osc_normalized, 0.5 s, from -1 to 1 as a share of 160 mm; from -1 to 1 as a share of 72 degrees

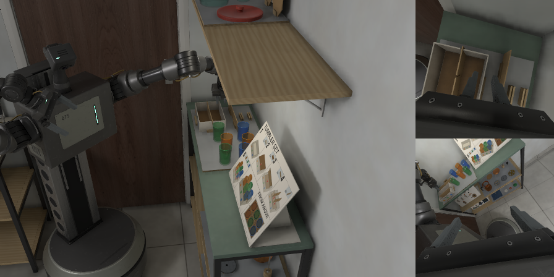R 290 -134 1203, 36 58 -73, 55 -77 -34, 110. L 329 715 922, -29 27 -92, 68 73 -1, 30. Base. Camera 1446 -754 1964, -52 63 -57, 77 64 0

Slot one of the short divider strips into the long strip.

[0.000, 0.000, 0.000, 0.000, 0.000, 0.000, -1.00, 0.090, 0.336, -0.021, 0.000, 0.000, 0.000, 0.45, 0.000, 0.000, 0.000]
